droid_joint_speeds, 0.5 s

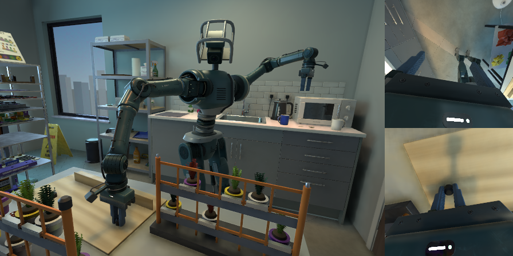R joints 83 88 -145 62 132 -38 22, 191 -696 23, 0 -1 -100, -93 -36 0, 20. L joints -21 124 33 89 122 -98 18, 419 405 485, 0 0 -100, 0 -100 0, 110. Torso joints 482. Base. Camera 759 -928 482, -68 70 -22, 71 70 3

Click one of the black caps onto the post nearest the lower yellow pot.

[-0.07, 0.51, 0.97, 0.49, -0.97, -0.63, 0.51, 1.00, 0.00, 0.00, 0.00, 0.00, 0.00, 0.00, 0.00, 0.00, 0.000, 0.000, 0.000, 0.000]
